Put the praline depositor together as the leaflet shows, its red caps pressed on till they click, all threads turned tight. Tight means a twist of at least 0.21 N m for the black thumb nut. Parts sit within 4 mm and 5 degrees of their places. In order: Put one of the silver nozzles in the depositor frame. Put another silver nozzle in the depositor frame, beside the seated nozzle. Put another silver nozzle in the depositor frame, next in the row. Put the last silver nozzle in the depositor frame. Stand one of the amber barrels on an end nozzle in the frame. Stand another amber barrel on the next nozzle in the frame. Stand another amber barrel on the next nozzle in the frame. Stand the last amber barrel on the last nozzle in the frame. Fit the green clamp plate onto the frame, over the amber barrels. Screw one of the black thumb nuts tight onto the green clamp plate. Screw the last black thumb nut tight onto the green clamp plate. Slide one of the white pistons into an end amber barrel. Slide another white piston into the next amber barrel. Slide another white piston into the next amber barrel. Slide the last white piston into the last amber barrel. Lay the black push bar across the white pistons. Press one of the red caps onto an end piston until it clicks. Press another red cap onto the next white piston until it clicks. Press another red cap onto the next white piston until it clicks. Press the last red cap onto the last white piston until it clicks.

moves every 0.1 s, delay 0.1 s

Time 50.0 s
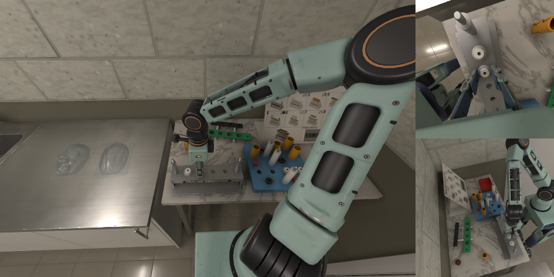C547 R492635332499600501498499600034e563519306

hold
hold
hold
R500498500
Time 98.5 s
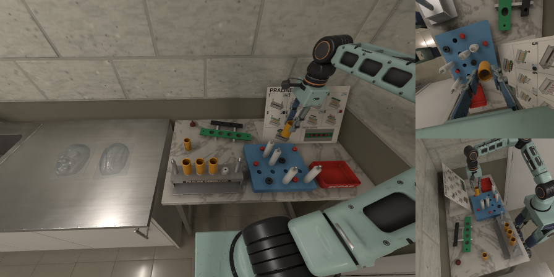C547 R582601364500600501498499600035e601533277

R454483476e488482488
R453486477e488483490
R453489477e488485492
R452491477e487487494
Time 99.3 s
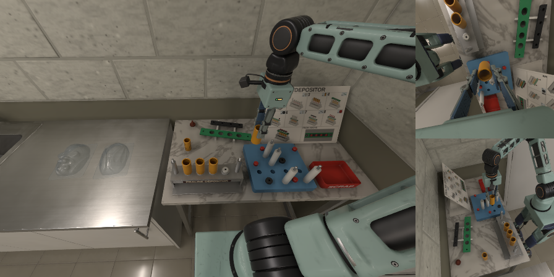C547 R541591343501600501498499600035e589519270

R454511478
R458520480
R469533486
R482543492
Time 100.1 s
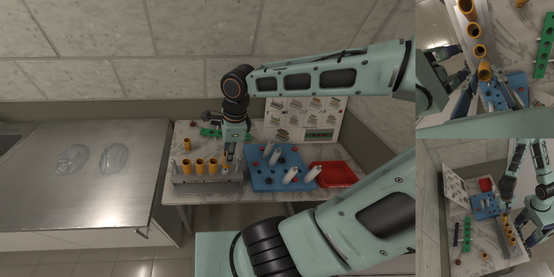C547 R518615333500600500498500600035e580515278

R500508501
R500502500
hold
hold
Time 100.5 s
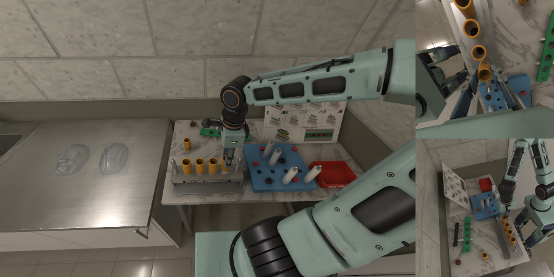C547 R518618333500600501498499600035e580515279

R501503500
R501506500
R500508500
R500509500
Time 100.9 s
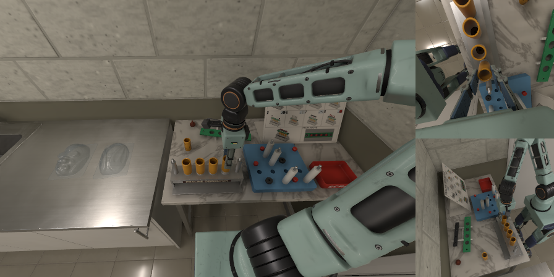C547 R519620333500600500498500600035e579515280

R500507500
hold
hold
R500501500499500500513
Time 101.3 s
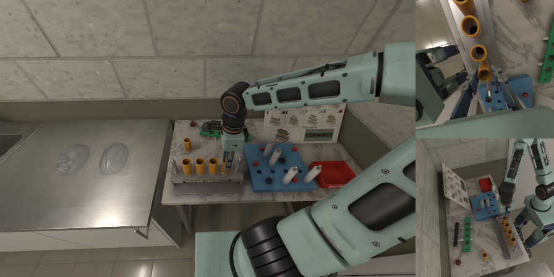C547 R519622333500600501498499600035e579515280

hold
hold
hold
hold
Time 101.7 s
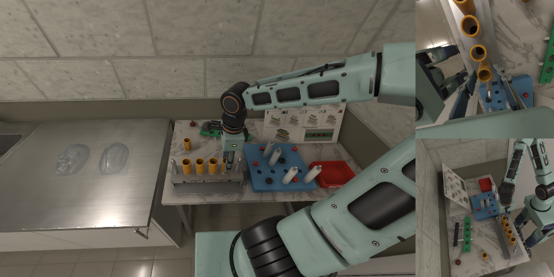C547 R519622333500600500498500600048e579515281

hold
R500492500
R500478500
R501468508500501500500
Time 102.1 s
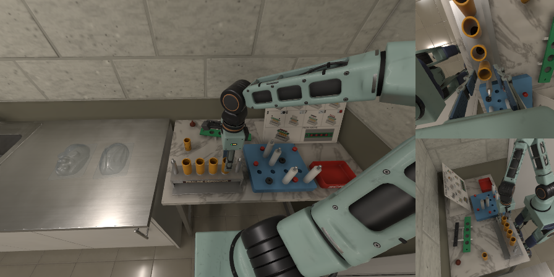C547 R519618333500600500498500600048e580515279

R502464520500502500500
R503472535500503500518
R504488547500504500500
R505505553500504500500
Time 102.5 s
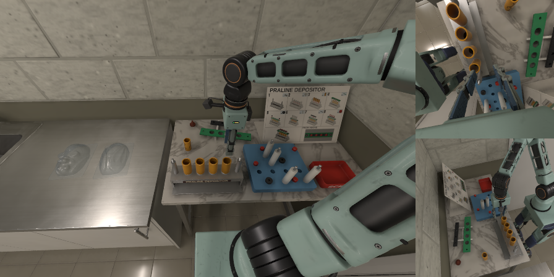C547 R520607346499600500502500600057e578515284

R505513556500504499500
R505517555501504499500e494518544
R505520554502504500500e497523542
R506522553502505500500e496525540
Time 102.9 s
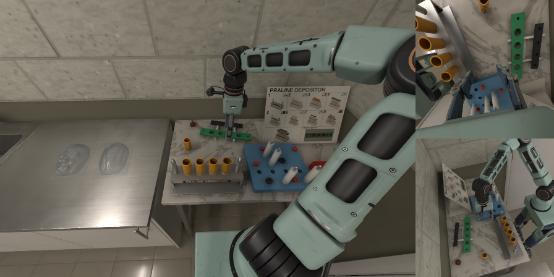C547 R523614370500600499508501600066e575523303

R505522552501505500500e494527539
R504524551501504500500e492529537
R505526549502504500500e490530534
R505527544502504499500e490529530
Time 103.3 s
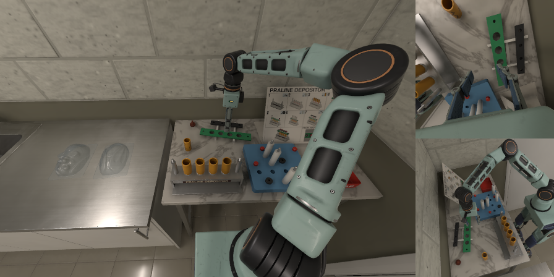C547 R525624392499600499515501599066e571536320

R503526534
R502524522502501500500
R501521510
R500514502
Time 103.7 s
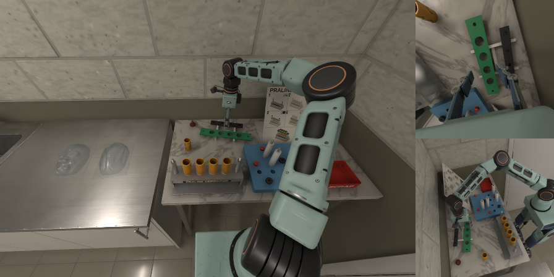C547 R526634402500600500518500598066e568545328

R499506500
hold
hold
R500510500500501500500
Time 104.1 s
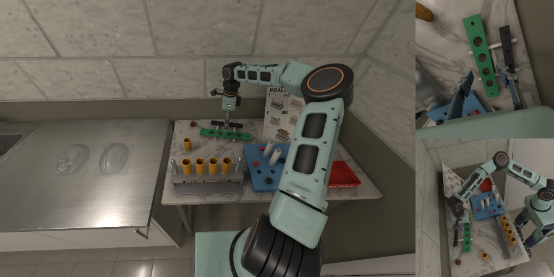C547 R526636402500600501517499598066e568545328

R500520500
R500525500
R500525500
R500522500e503512505
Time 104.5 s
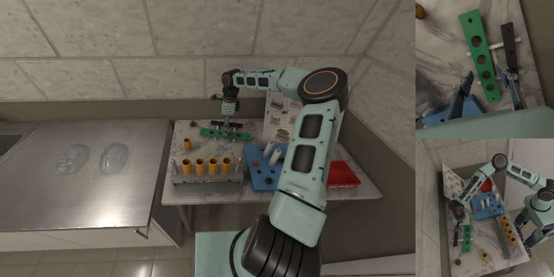C547 R526645402500600500518500598066e568549330

R500519500
R500513500
R500510499
R500505500
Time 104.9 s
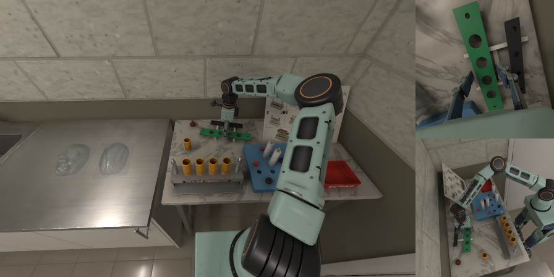C547 R526652402500600500518500598066e569552331

hold
hold
R500500500500500500479
hold
hold
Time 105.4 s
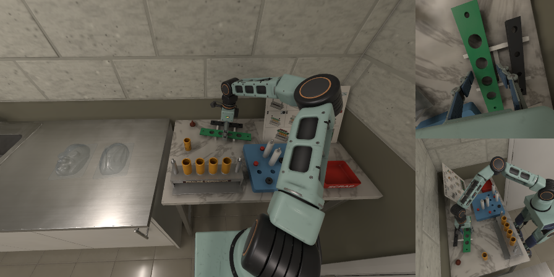C547 R526652402500600501518499598061e569552332

hold
hold
hold
R500493500
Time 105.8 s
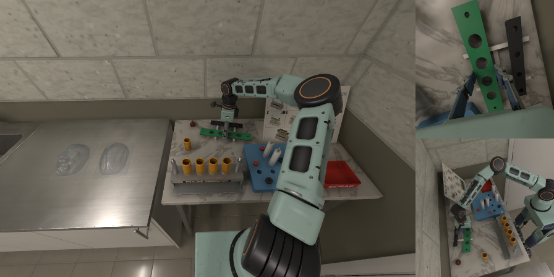C547 R526652402500600500518500598051e569552332

R500481500500500500490
R500466500
R500453500e499482491
R499451495
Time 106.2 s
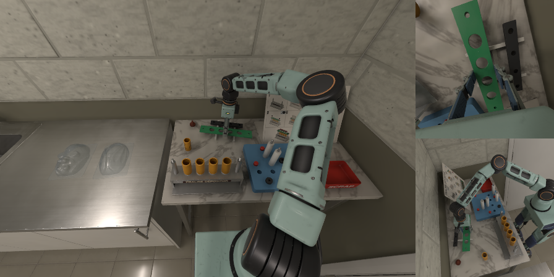C547 R526642402500600501518499598051e569547328

R495454487499499500500
R490461475500497500500
R486470465500497500500
R484476457499497500500e505474474
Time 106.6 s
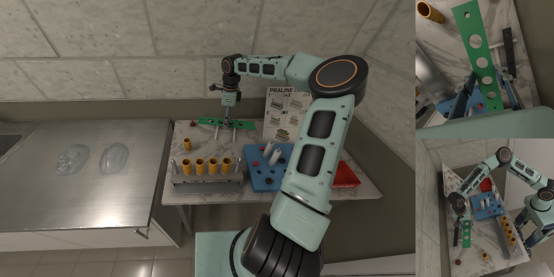C548 R523624394500600501516499599051e569534319

R484480456499496500500e505477475
R483482454499496500500e502476473
R482482453499496500500e500477472
R483483455499496500500
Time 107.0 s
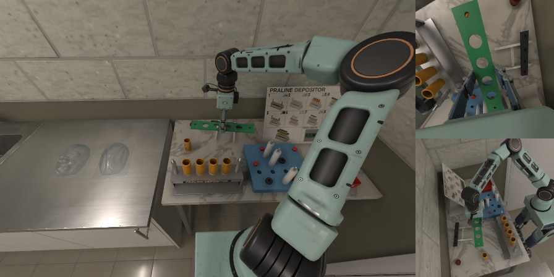C547 R515615375500600501510499599051e570523307

R483484455499497501500
R482485454499497501500
R482486454499496500500e498484473
R483487454499496500500e499488475
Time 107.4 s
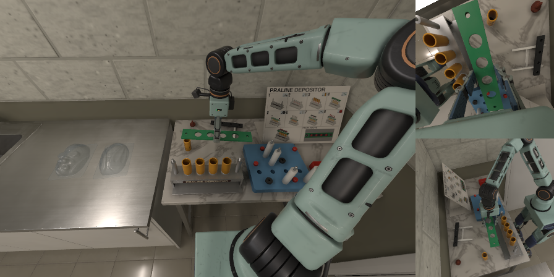C547 R508608355500600501505499600051e568514294

R483489455499496500500
R485494460499497500500
R487501467499497501500
R491508478
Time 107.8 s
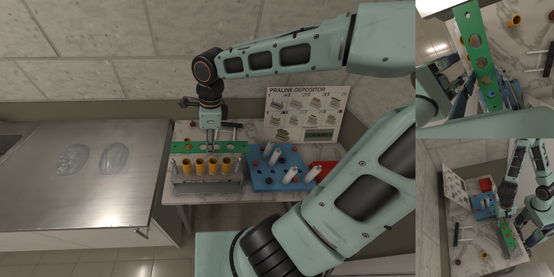C547 R501605336500600501499499600051e568510285

R496511491
R499510499499500500500
hold
R500500500
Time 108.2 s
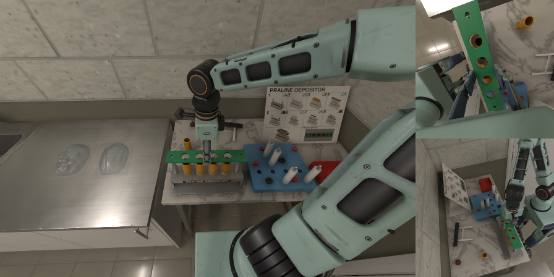C547 R499609332500600500498500600051e568510285

hold
hold
R500501500
R500503500
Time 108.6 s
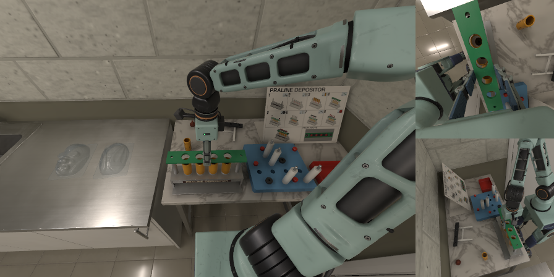C547 R499609332500600500498500600051e568510285

R500504500
R500504501
R500504500
R500504500
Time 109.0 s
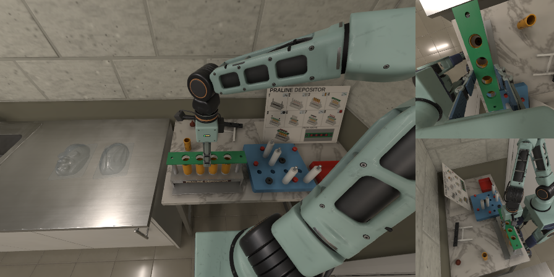C547 R499612332500600500498500600051e567510286

R500504500
R500504500
R500504500
R500505500
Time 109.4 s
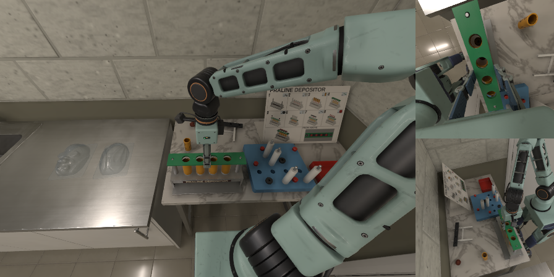C547 R499614332500600500498500600051e566510287

R500505500
R500504500
R500503500
hold
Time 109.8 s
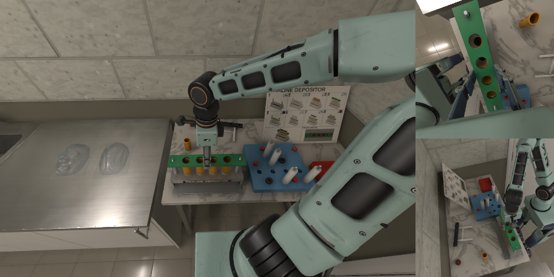C547 R499616332500600500498500600051e566510288

R500499500
hold
hold
hold
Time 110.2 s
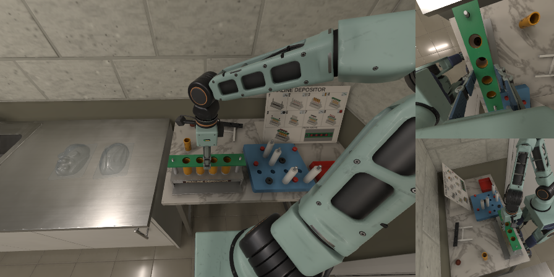C547 R499616332500600500498500600051e566510287

hold
hold
R500500500500500500512
hold
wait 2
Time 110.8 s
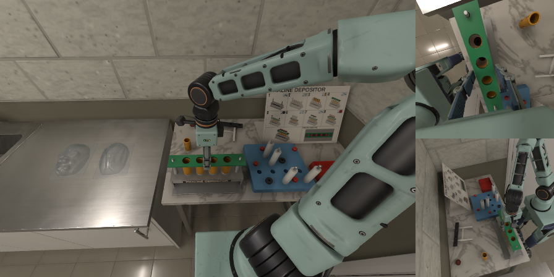C547 R499616332500600500498500600064e566510287

R500498500
R503489499500498500500
R510480499500495500480
R526480497500489500500
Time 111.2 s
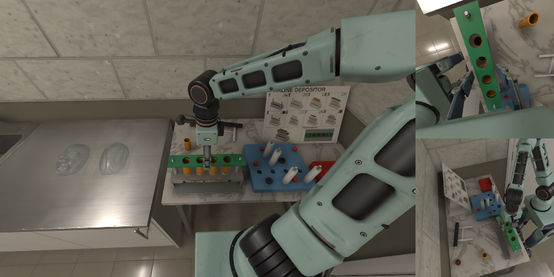C547 R500612332500600500496500600063e569511285

R541486496500483500500
R549491496500480500500
R551494496499478500500
R550497496499478499500
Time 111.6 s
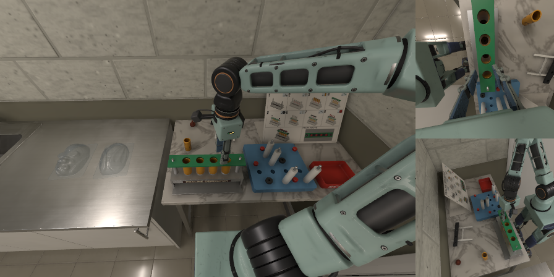C547 R518606331499600501471499596043e590523277

R550499495500478499500
R552501495500478499500
R550504495499479499500
R549511496499479499500
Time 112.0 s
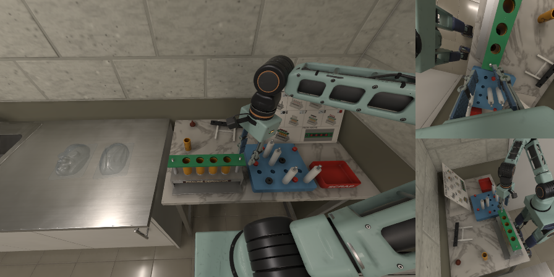C547 R540606328498600501441498581043e607539267

R547518496500479499500
R542528496500481499500
R534535497500485499500
R525541498500489498500
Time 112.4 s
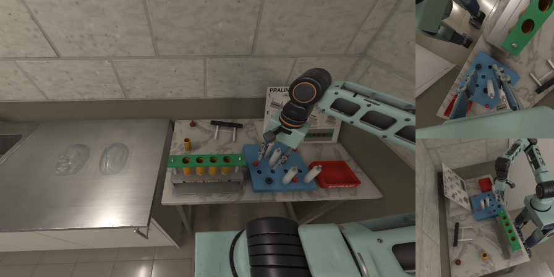C547 R559615327498600500421498561043e617556258

R517543498500493498500
R509538499500496499500
R504532500
R501524500
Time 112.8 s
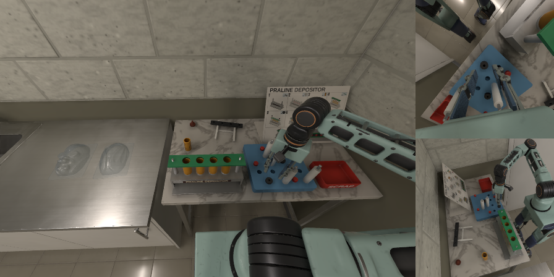C547 R566633326499600500415499553043e620565256

R500516500e503510502
R500508500e502507501
hold
hold
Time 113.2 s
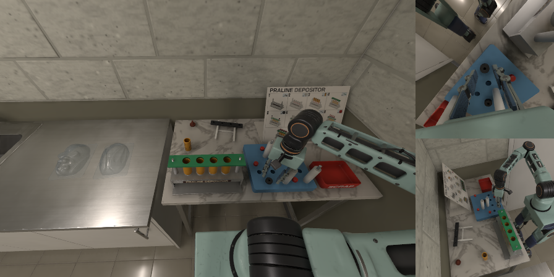C547 R566639326499600500415499553044e620567257

hold
R500510500500499500500
R500519500
R499518500
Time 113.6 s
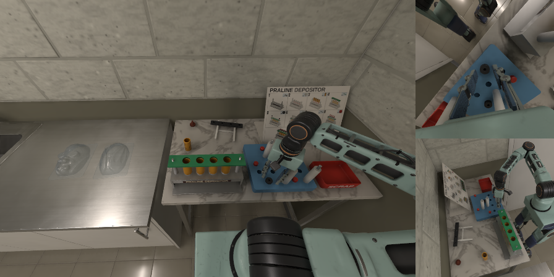C547 R566643326499600500415499552043e621569257

R499513500500500500479
R500506500
hold
R500500500
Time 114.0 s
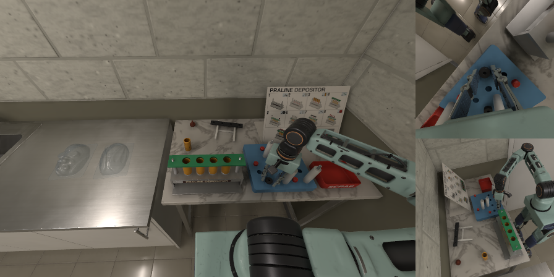C547 R566646326499600500415499552028e621570258

hold
hold
R500498500500500500492
R500487500
R500474500e497489498
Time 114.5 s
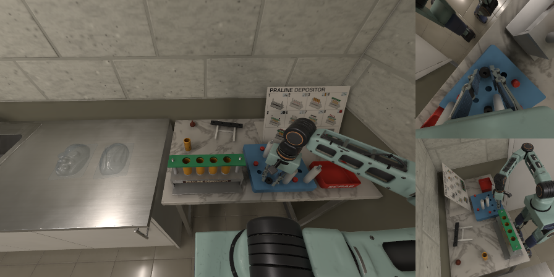C547 R566645326499600500415499552028e621569257

R496462500500498500500e496485500
R492454500500496500500e494481504
R485453500499493500500
R479453501499489500500
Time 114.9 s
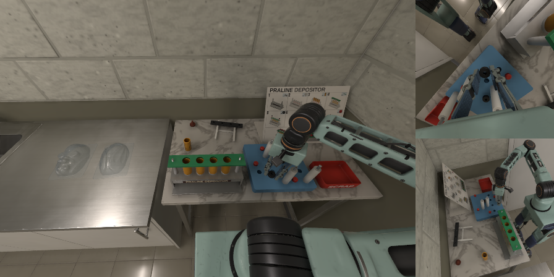C547 R563628326500600501413499549028e618561258

R471458502499485500500
R465464502500483500500
R459469502500480500500
R455475502499477501500
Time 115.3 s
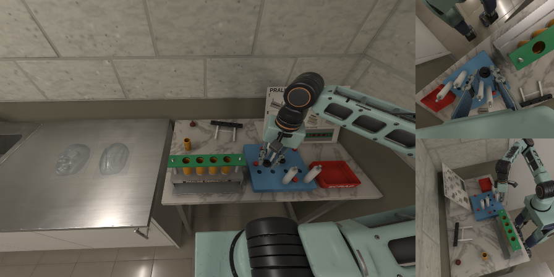C547 R550610327500600501404500527028e613551270

R452482503499476501500
R451486503500476501500
R449490503500475500500
R448493503500474501500
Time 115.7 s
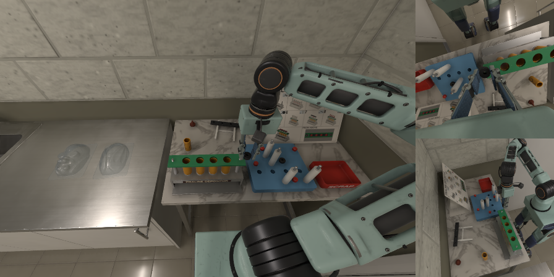C547 R529602328500600500400500491028e604544291

R448497503500474501500
R448498502500474501500
R447499502500474501500
R447499503500474501500e458499542
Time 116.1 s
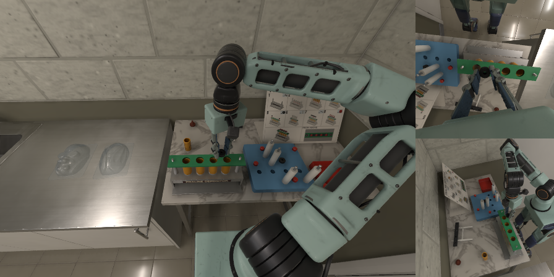C547 R506600329500600500412500453028e587541311

R449500503500474501500e456502539
R449501503500475501500e455503534
R449503503501475501500
R452505503501476501500
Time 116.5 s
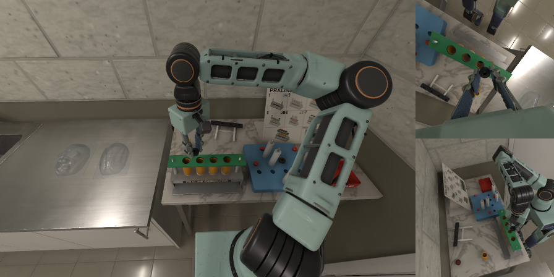C547 R483601330501600499436500423028e567541326

R460509502500480501500
R470512502500486501500
R484514501500492502500
R496514501
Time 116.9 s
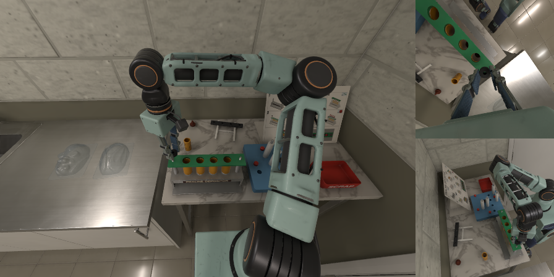C547 R467605331501600499459500409028e554544333

hold
R501503500
hold
hold
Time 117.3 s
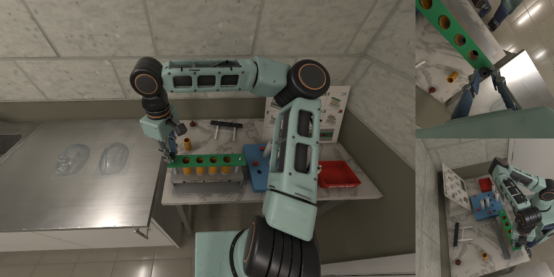C547 R467608331499600500460499408028e555545333

hold
R501501500501500499500
R501503500
R500505500
R500505500
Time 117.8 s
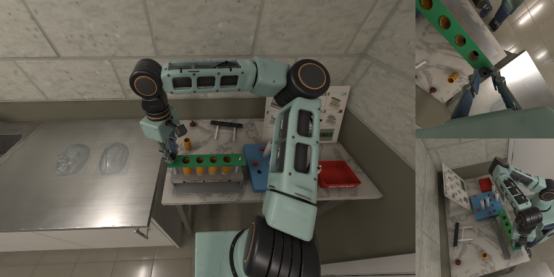C547 R467609331500600501460501408028e554545333

R500505500
R500504500
R500504500e500505503
R500504500
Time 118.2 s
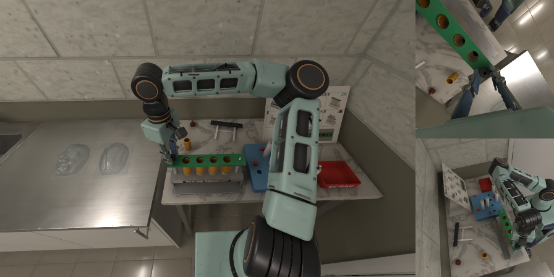C547 R467611331500600500460500408028e554546334

R500503500
hold
hold
R500501501500524500500
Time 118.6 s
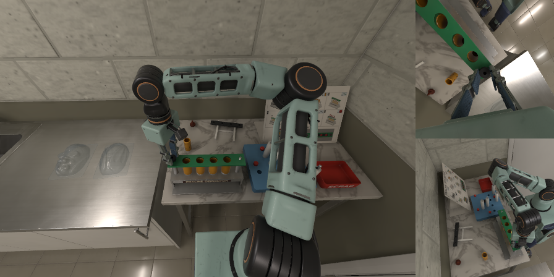C547 R467612331500600500460500408027e554547334

R500500501500548500500
R500500501501556500500e500473482
R500500501501556500500
R500500501500555500500
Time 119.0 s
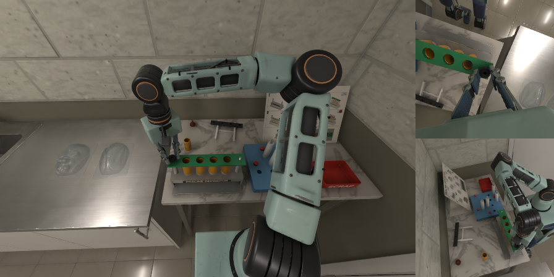C547 R467611331500600500408500462027e554536327

R500500501500556500500e495472479
R501500500501556500500
R501500500501556499504
R500500500500555499500e489474475
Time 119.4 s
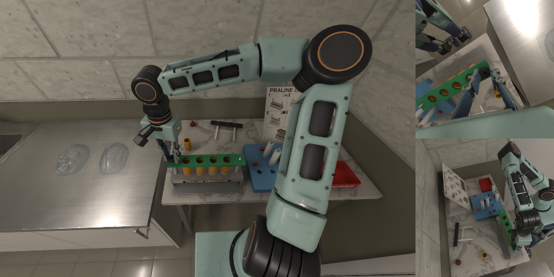C547 R467612331500600500410500543027e552524317

R500500500500557500500
R500500500500555500500
R500500500500555499500e485478473
R500500500500555499500
